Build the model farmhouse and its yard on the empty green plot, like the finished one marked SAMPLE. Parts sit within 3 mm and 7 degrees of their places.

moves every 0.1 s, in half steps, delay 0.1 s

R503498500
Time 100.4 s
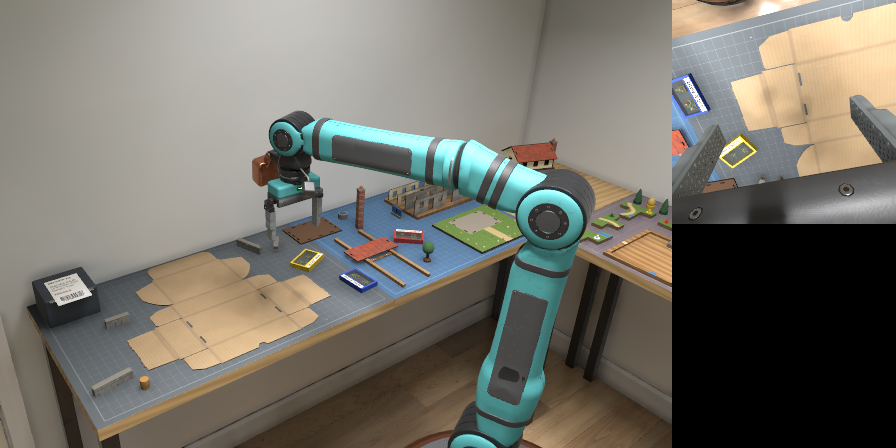C529 R484681570500600500421500439110

E490504
E465515
E431529
E400543
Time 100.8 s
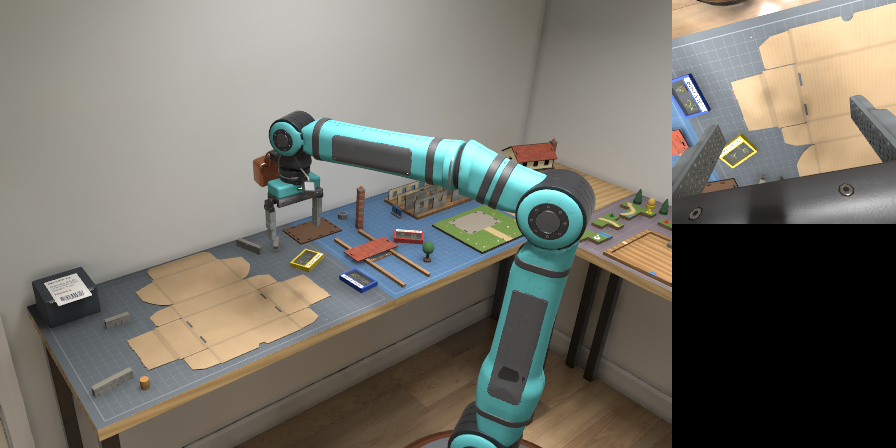C529 R484681570500600500421500439110

E381551
E380552
E398544
E431530
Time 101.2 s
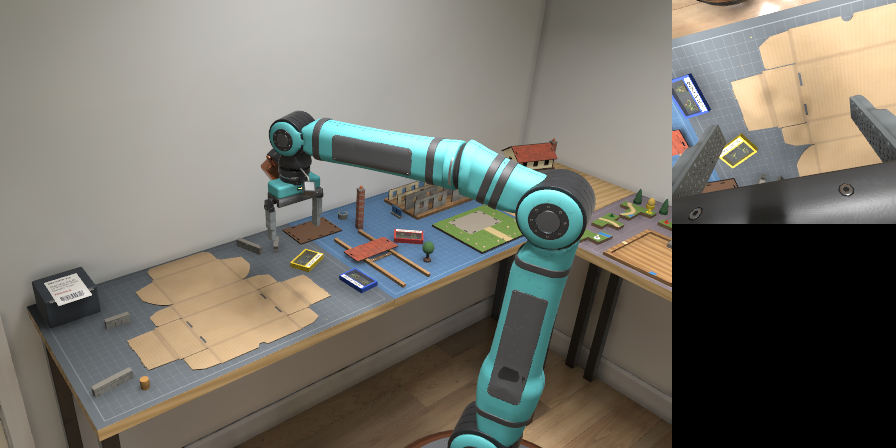C529 R484681570500600500421500439110

hold
hold
hold
hold
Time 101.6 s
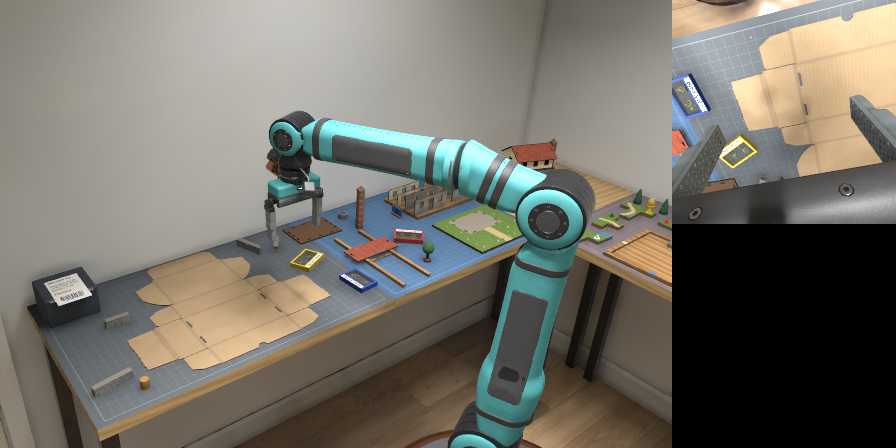C529 R484681570500600500421500439110

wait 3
E508500
E529501
E558502
E589504
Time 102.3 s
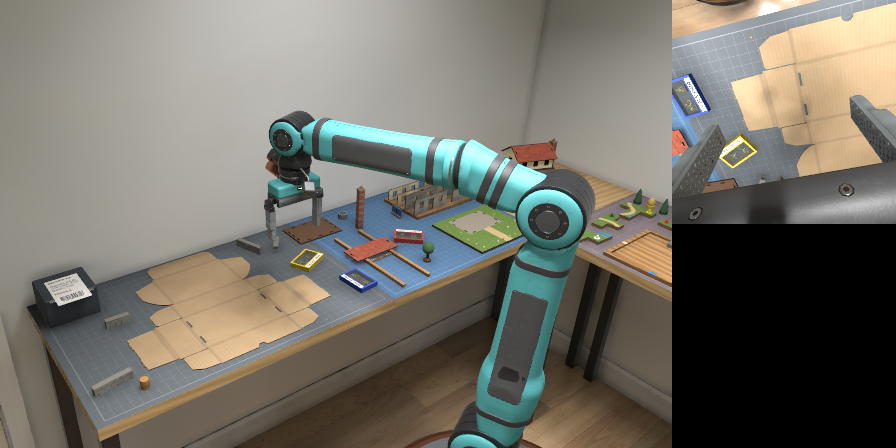C529 R484681570500600500421500439110

E617505
E640506
E655507
E662507
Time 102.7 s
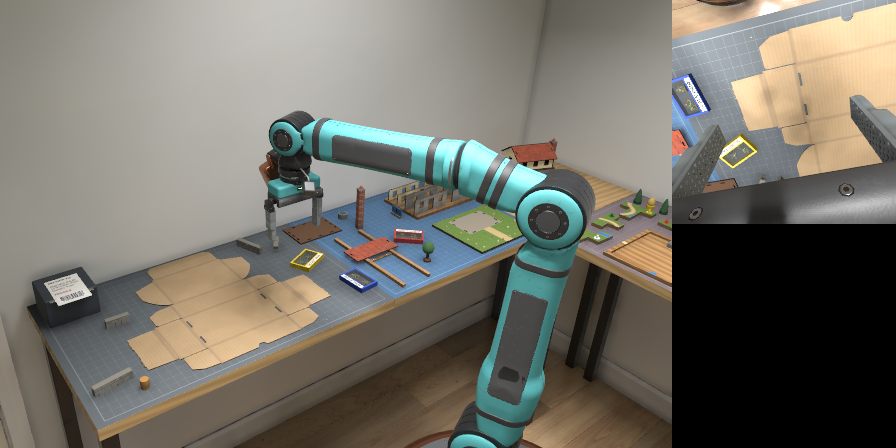C529 R484681570500600500421500439110

E660507
E650507
E632506
E606505
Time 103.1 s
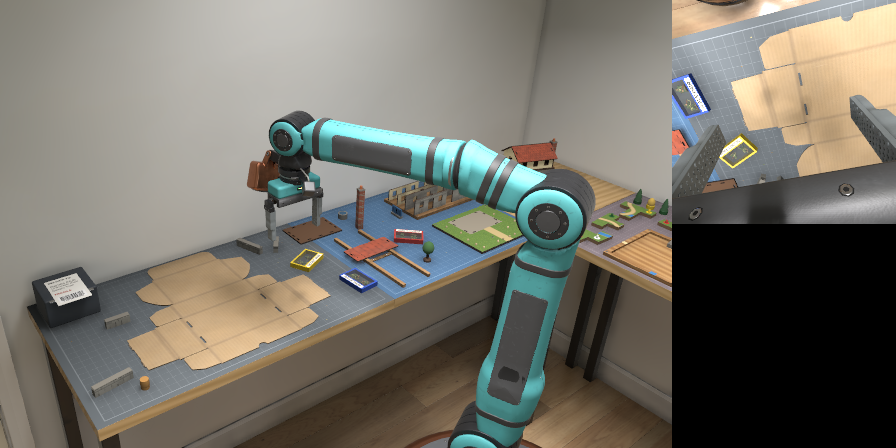C529 R484681570500600500421500439110

E575503
hold
hold
hold
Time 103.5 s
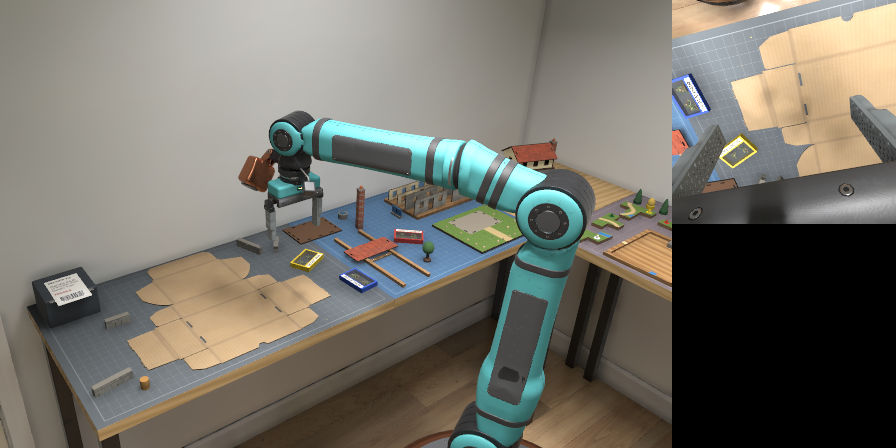C529 R484681570500600500421500439110

hold
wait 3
E496502
E477510
E446524
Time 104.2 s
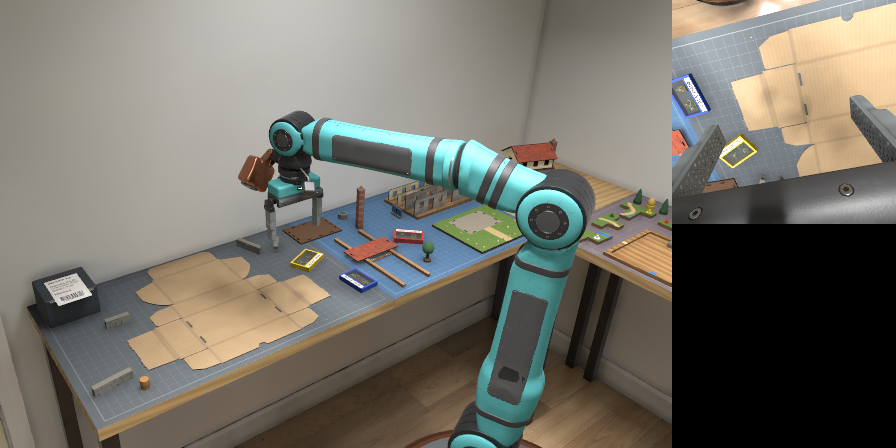C529 R484681570500600500421500439110

E412538
E388548
E379552
E390547
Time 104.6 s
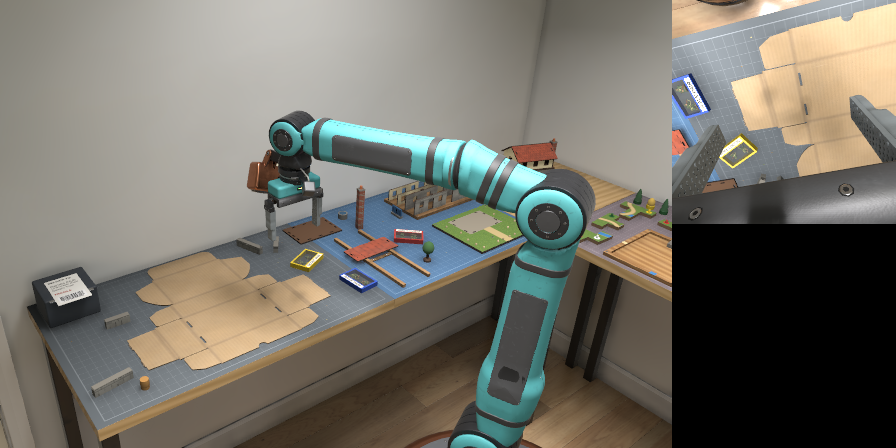C529 R484681570500600500421500439110

E417536
hold
hold
hold
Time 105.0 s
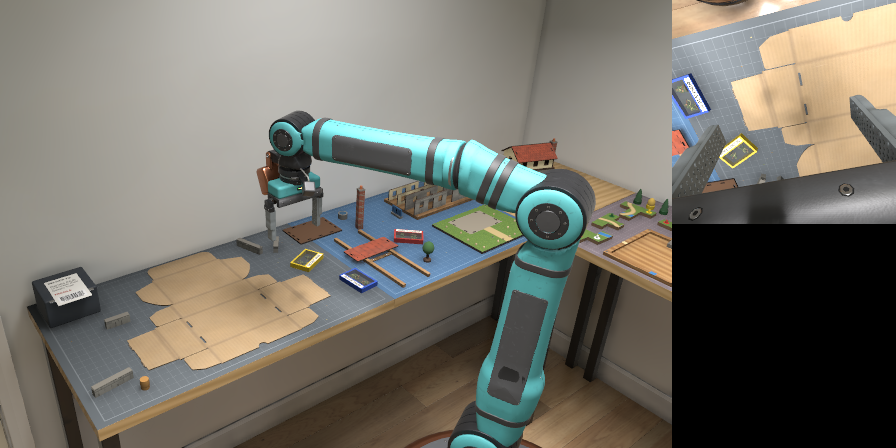C529 R484681570500600500421500439110

hold
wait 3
R501498498
R500498497 B500499500
R496498495 B500497500
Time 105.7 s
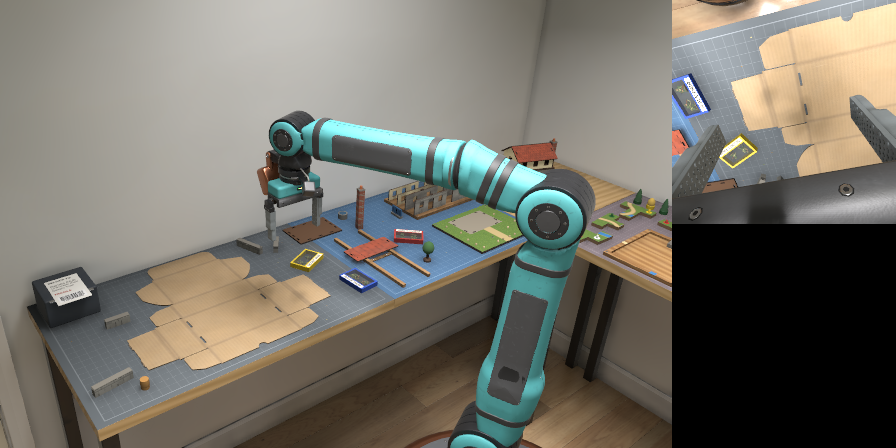C529 R484682570500600500421500439110

R493498492 B500495500
R492496491 B500494500
R489496489 B500493500
R485498486 B500491500
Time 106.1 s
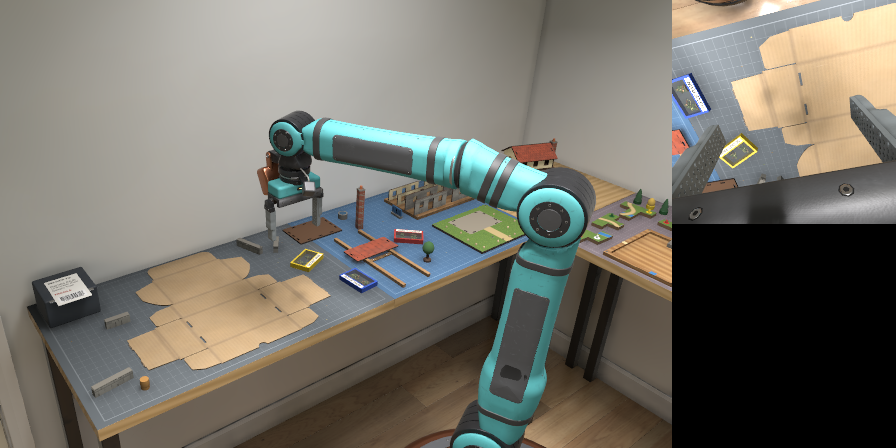C529 R484681570500600500421500439110

R482498484 B500490500
R481498483 B500488500
R477498480 B500487500
R477498480 B500486500
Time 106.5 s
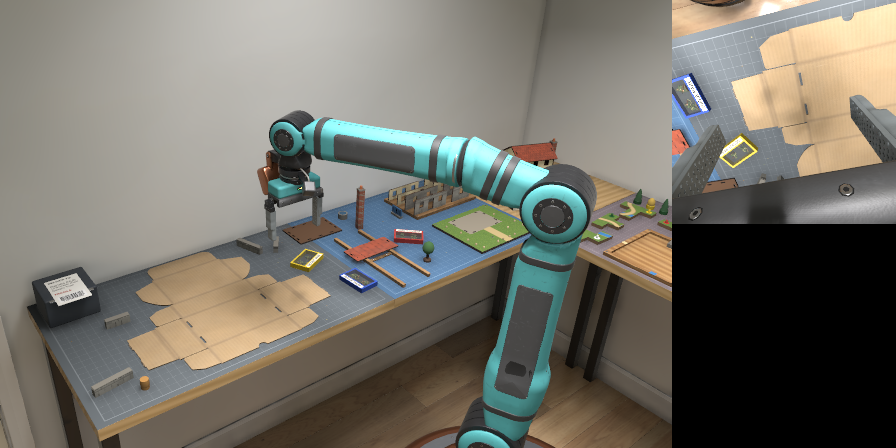C529 R484681570500600500421500439110

R474498478 B500486500
R473498476 B500485500
R471498475 B500484500
R470498474 B500484499
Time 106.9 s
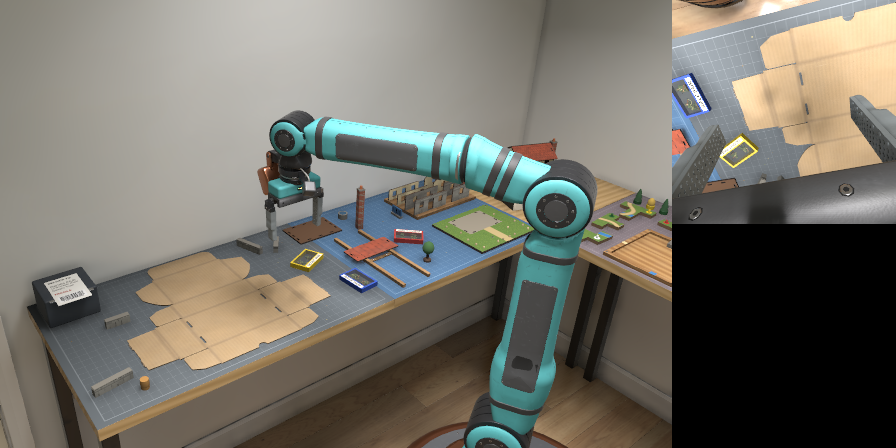C529 R484682570500600500421500439110

R470498474 B500483499
R470498474 B500483500
R469498474 B500483500
R470496474 B500484500
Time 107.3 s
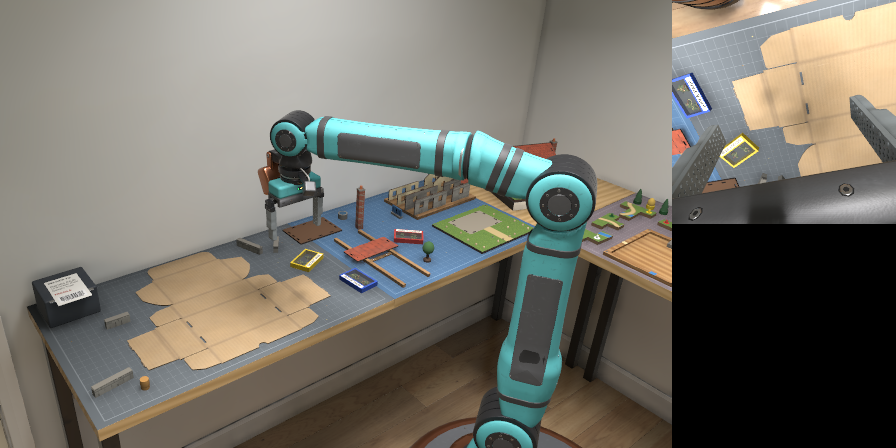C529 R484682571500600500421500439110

R470496474 B500484500
R471496475 B500484500
R473498476 B500485500
R474498478 B500486500
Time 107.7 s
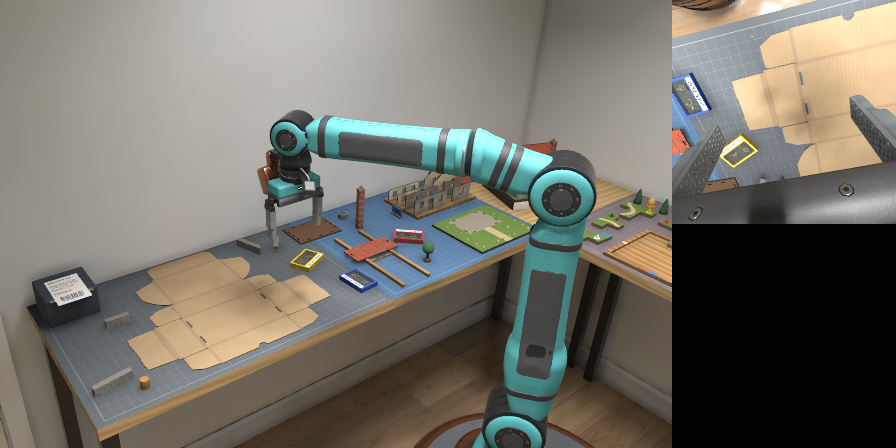C529 R484681571500600500421500439110

R477498477 B500487500
R479498481 B500487500
R481498483 B500488500
R482498484 B500490500
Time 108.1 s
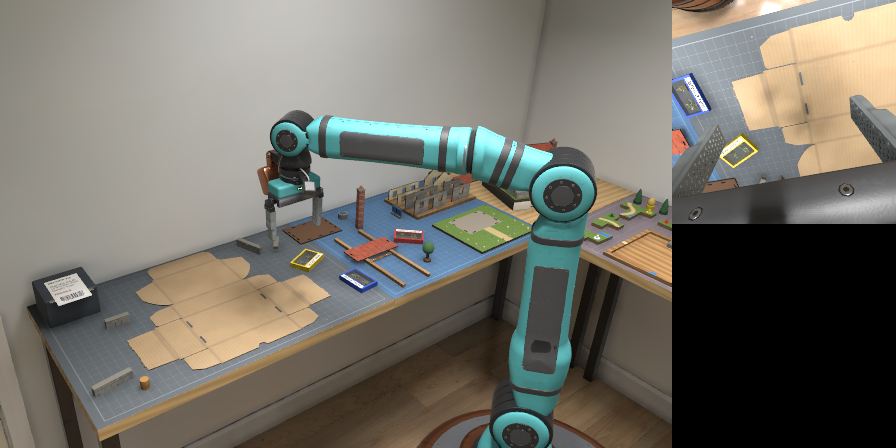C529 R484681571500600500421500439110

R484498485 B500492500
R487498487 B500493500
R492498491 B500494500
R495496494 B500496500
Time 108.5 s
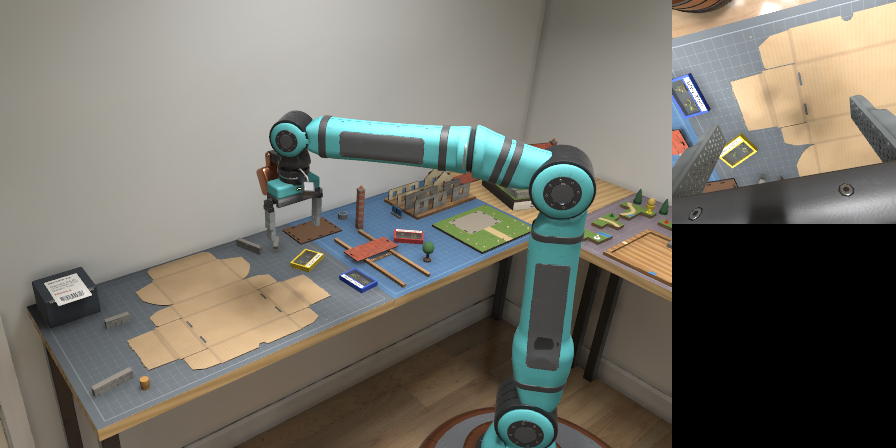C529 R484682570500600500421500439110

hold
hold
hold
hold
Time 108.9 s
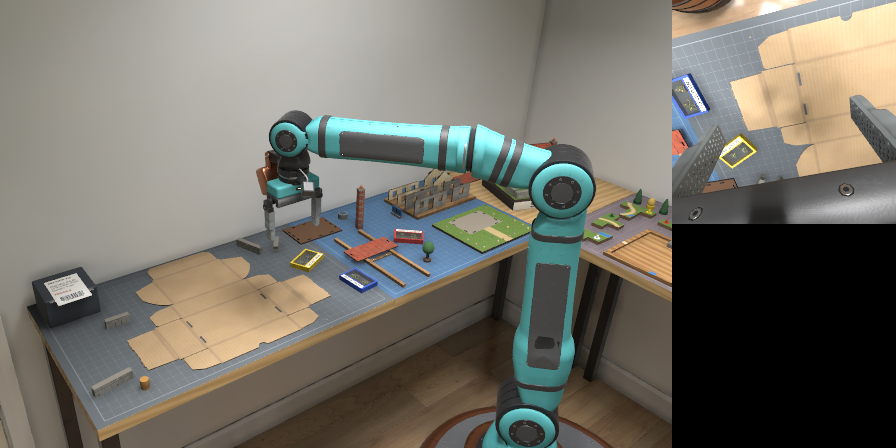C529 R484681570500600500421500439110

R489504489500504500460
R471510475500510500460
R441522455500518500460
R419532438500526500460
R401540425500536500464
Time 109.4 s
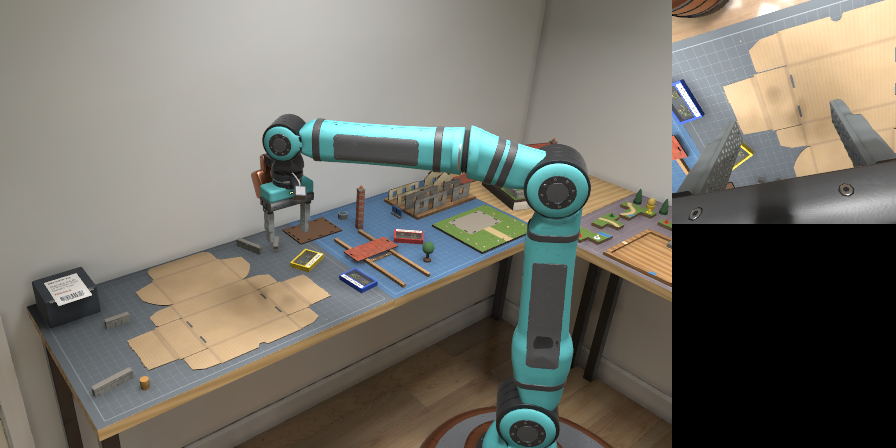C529 R477684565500600500417500445070

R391544417500544500500
R387542414499550502500
R388544413499554502500
R389544414499560502500
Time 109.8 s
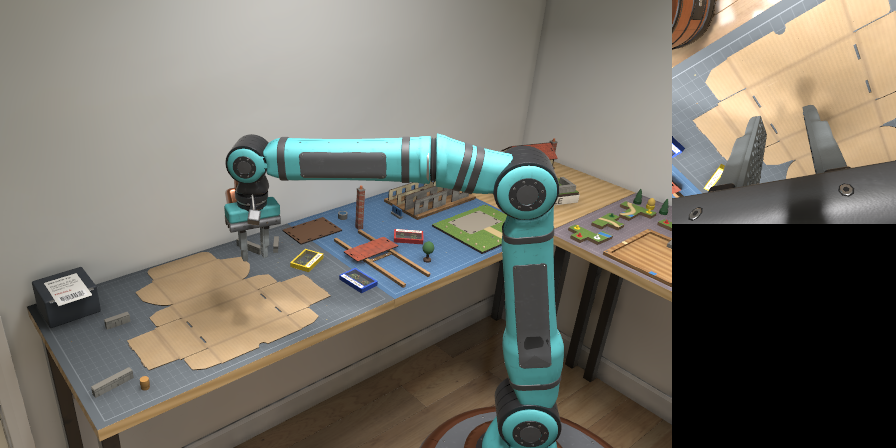C529 R458692551501600500405501469034

R387544414499564502500
R386544413500566502500
R387544414500568502500
R389544414500566500500
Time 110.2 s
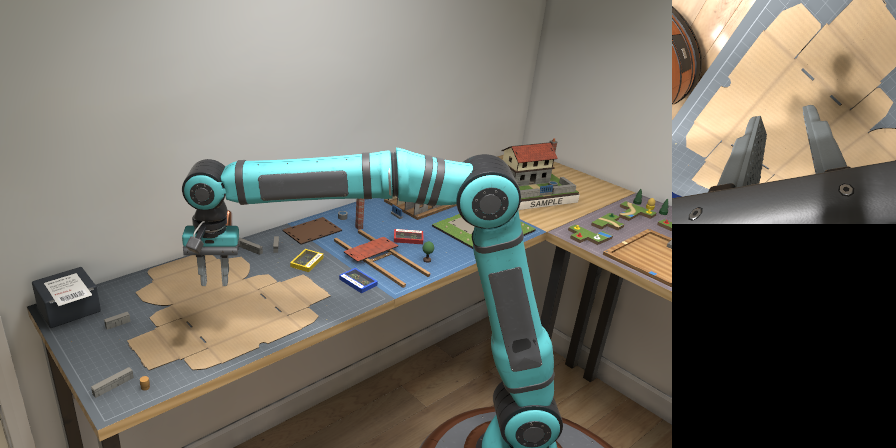C529 R438700536500600500400500506034

R387544415498566500500
R387546415498562500500
R388548415499556503500
R391554417501550502500
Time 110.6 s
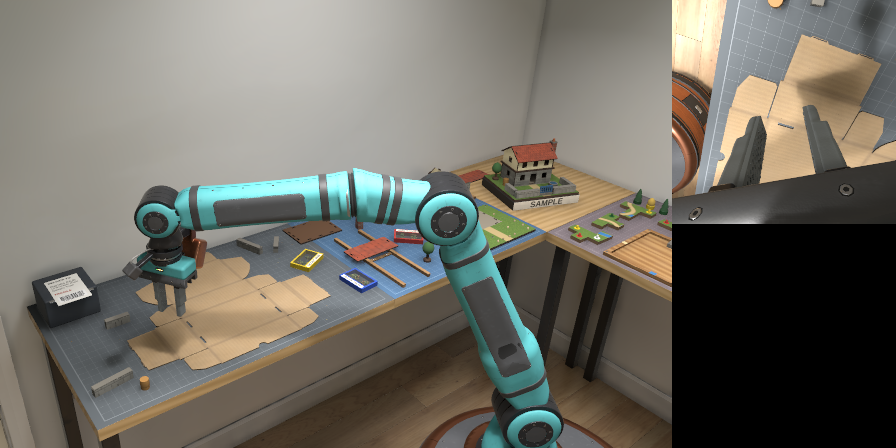C529 R417708521501600500410500544034

R396562418501544502500
R406574427498536501500
R419582438498528501500
R448574460
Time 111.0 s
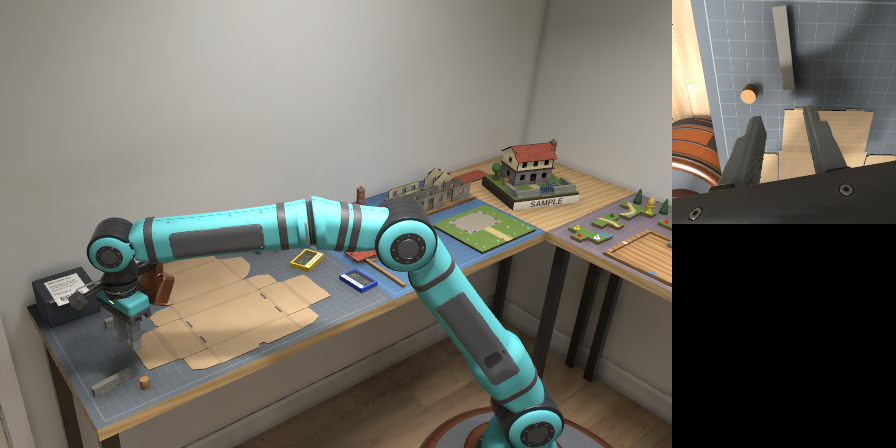C529 R399720507500600500424500566034

R474560477499508501500
R493534493
R501514499
hold
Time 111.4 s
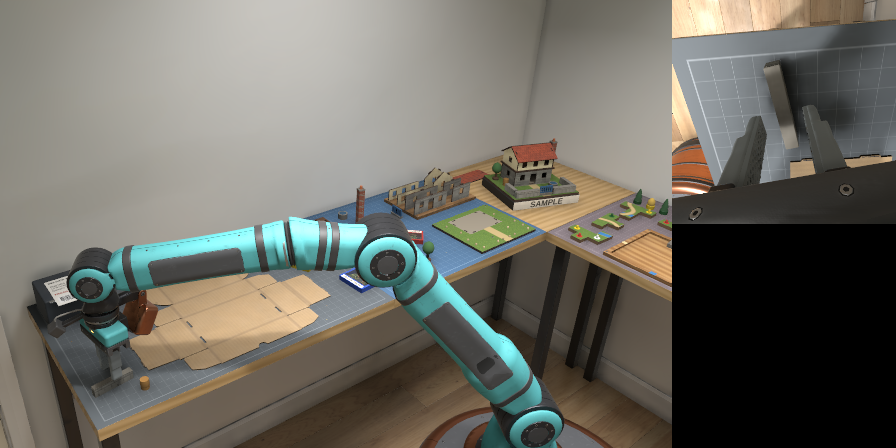C529 R394730504500600500428500570034

hold
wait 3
R503494500
R503492500
hold
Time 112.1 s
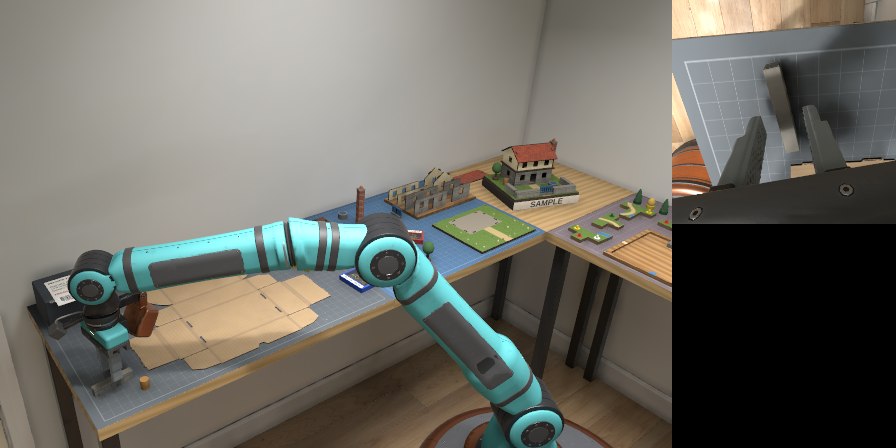C529 R394731503500600500428500569034

hold
hold
R503506500
R501516501
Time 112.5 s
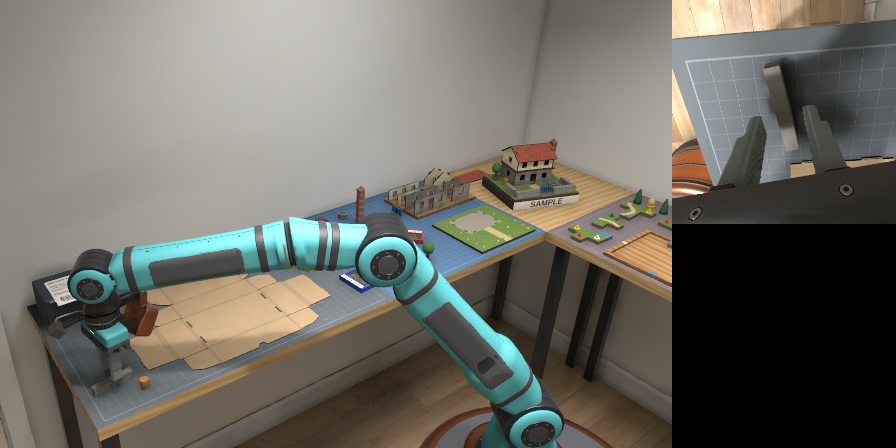C529 R394730504500600500428500569034

R500526503
R501528501
R503524500
R501516499
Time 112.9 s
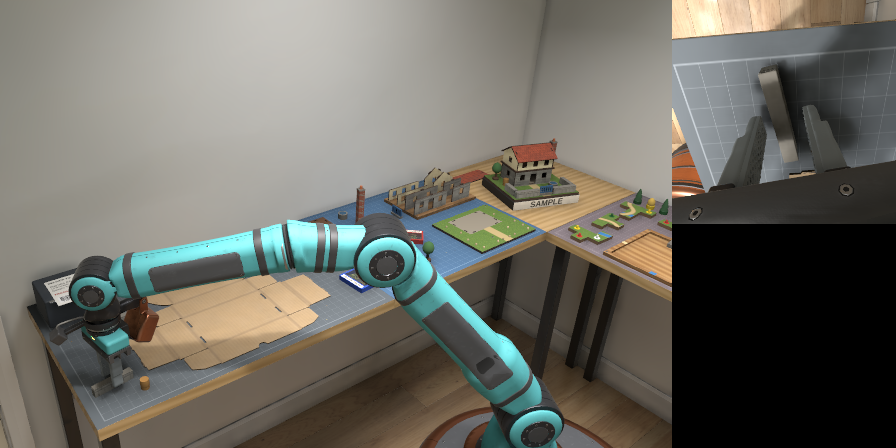C529 R394736504500600500428500569034

R501508499
hold
R503498500
hold
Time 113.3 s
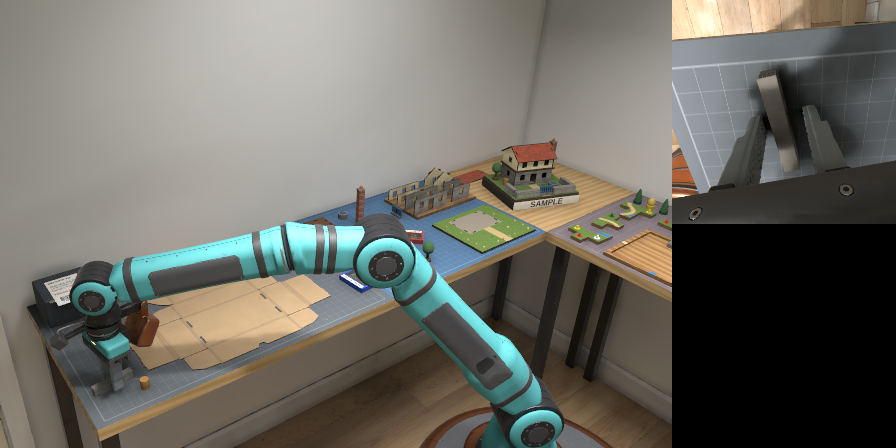C529 R394737504500600500428500569034

hold
R503496500501500499474
hold
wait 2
R503488500
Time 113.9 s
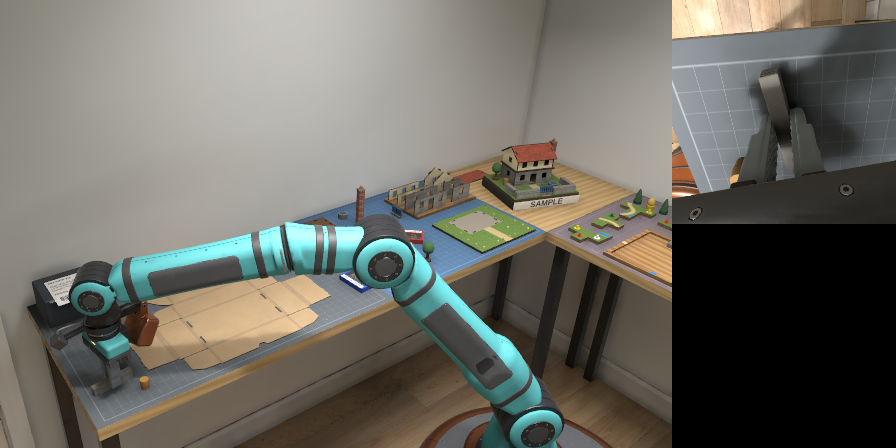C529 R394737504501600500428500569013

R504470501
R520454512
R543446528
R577452548
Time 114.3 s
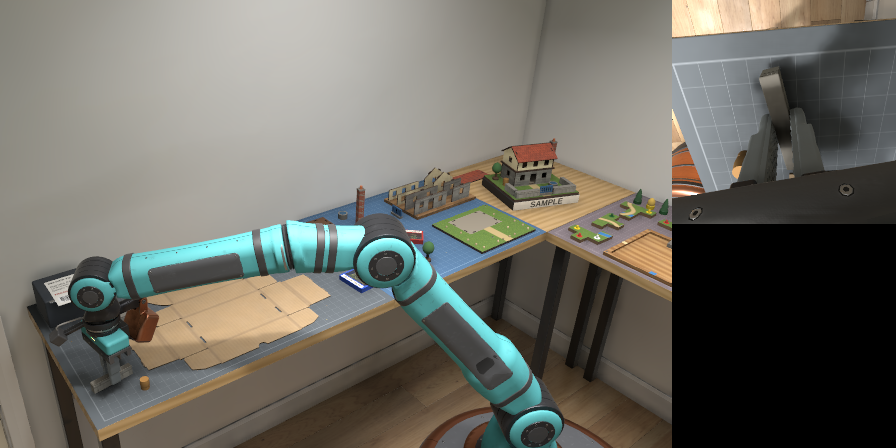C529 R395732505501600500428500569013

R604464567500502500500
R622476580
R629486587500502500500
R632490586500502500500
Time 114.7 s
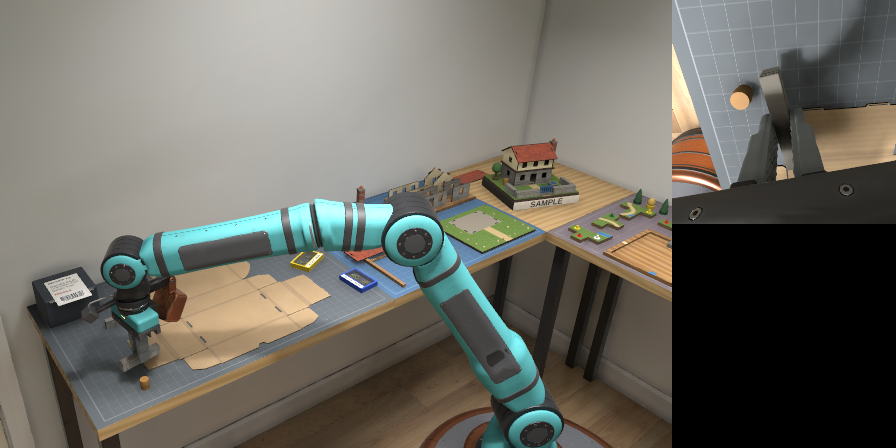C529 R412727517500600500429500570013

R632492586
R632490586
R631490587501502499500
R631490586
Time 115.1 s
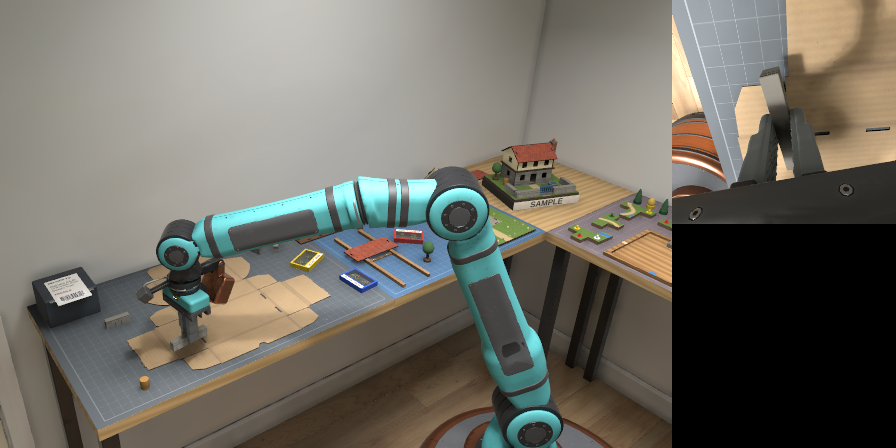C529 R435726532500600499429500571013

R632492586501504499500
R631492587
R631492586
R632490585500502500500
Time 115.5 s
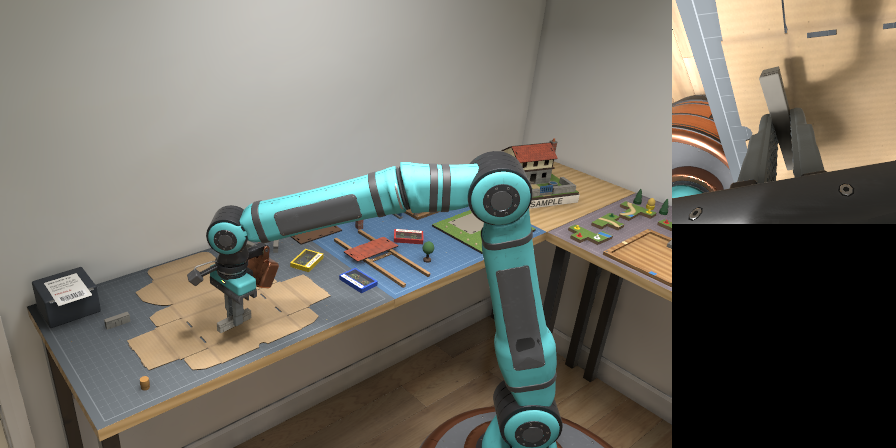C529 R458725547500600500431500572013

R632492585501504501500
R630492586
R630492587501504499500
R632490588
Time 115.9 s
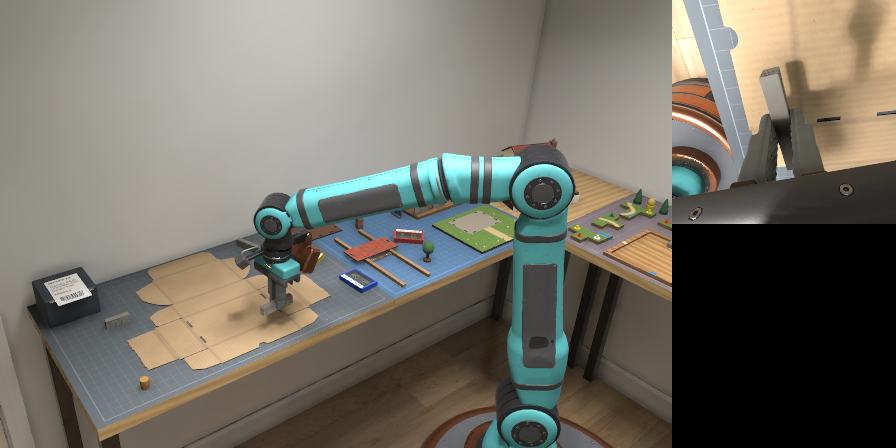C529 R480724562499600500432500573013

R632490587501504499500
R633490586
R632490587
R631492588501502499500
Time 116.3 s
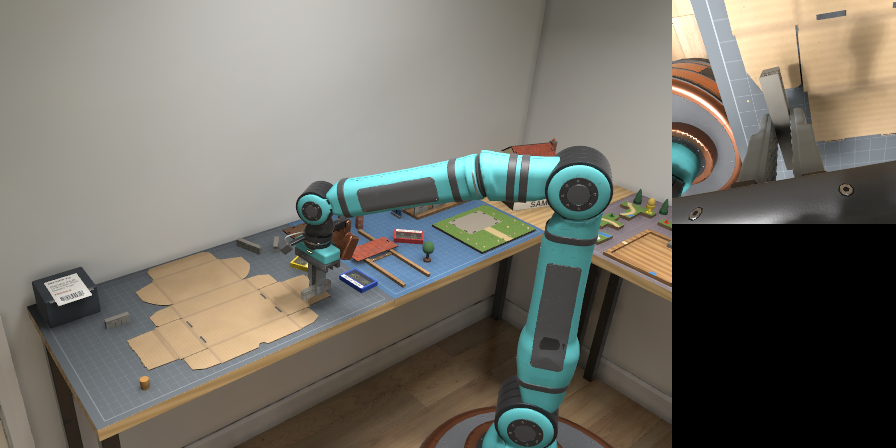C529 R503723577499600499433500574013

R631492588501504499500
R631492587
R630490588501504498500
R631490587
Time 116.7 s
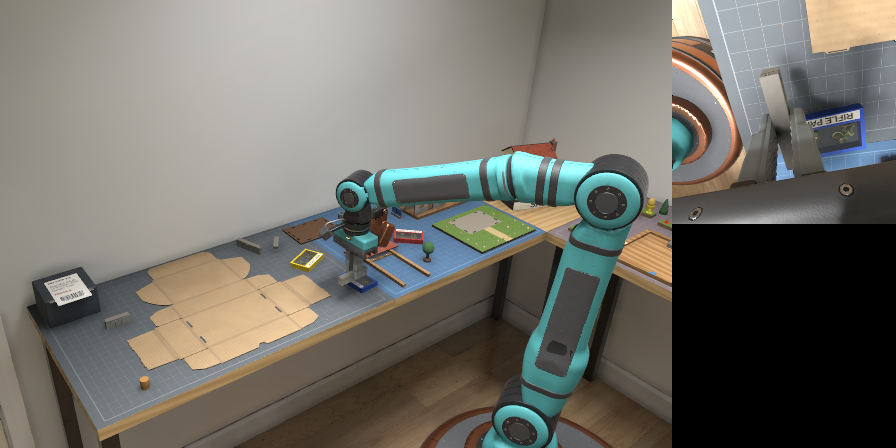C529 R525722592499600499434500576013

R630492588501504498500
R630492588
R629492589
R630490588503502497500
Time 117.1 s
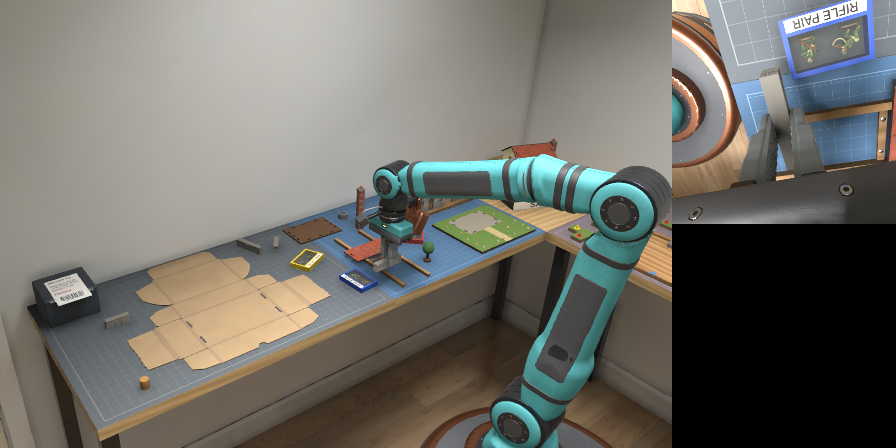C529 R548721607499600499436500577013

R630490588
R632490589501504498500
R632492588
R631492589
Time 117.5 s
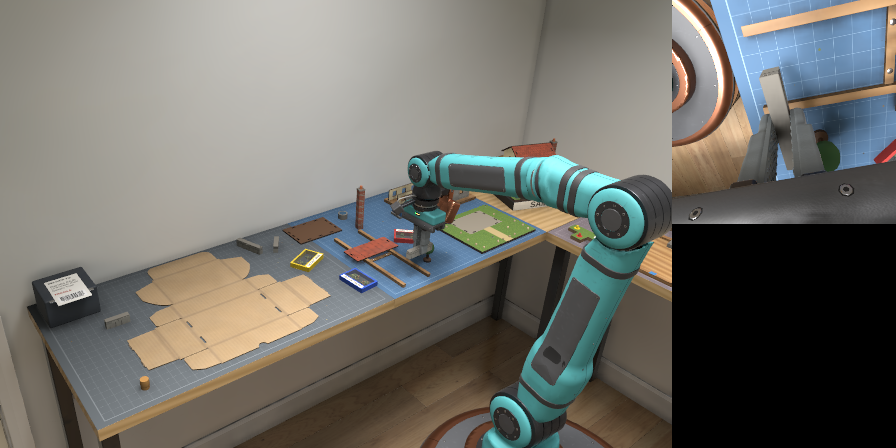C529 R570720622499600499437500578013

R631492590503502497500
R631492589
R631494589502502497500
R631498589501502498500
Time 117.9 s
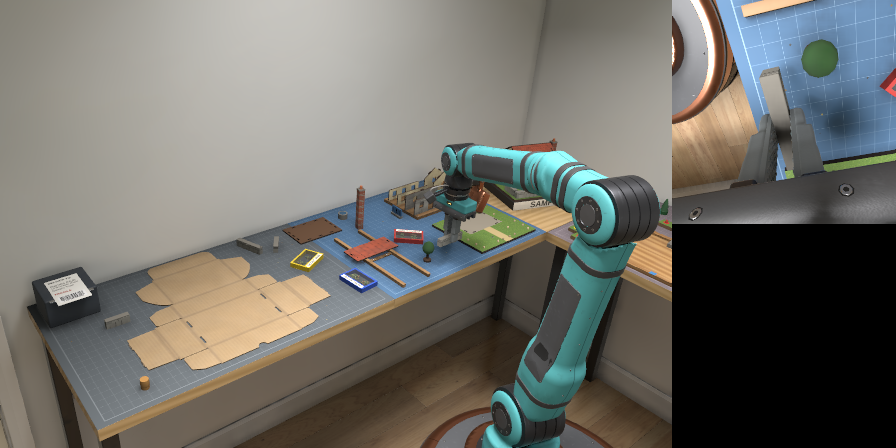C529 R592720637499600499438500578013

R632506588501502498500
R623520583
R608540573
R580552554
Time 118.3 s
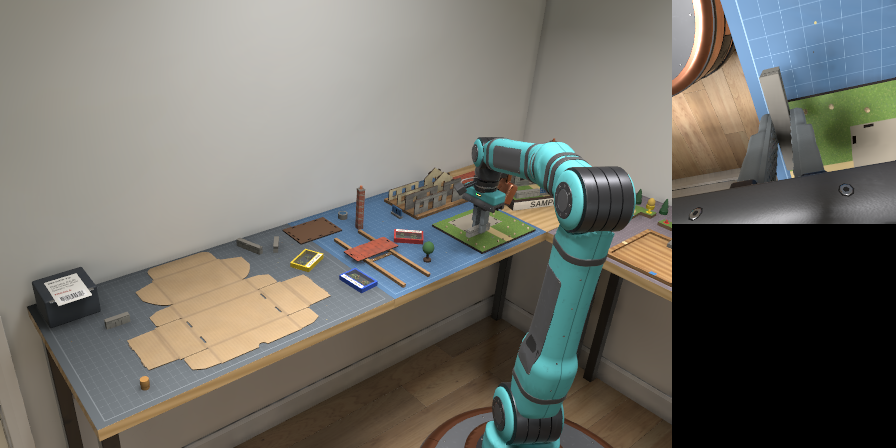C529 R614722652499600499439500579013

R547558531
R520546513
R506526505
hold
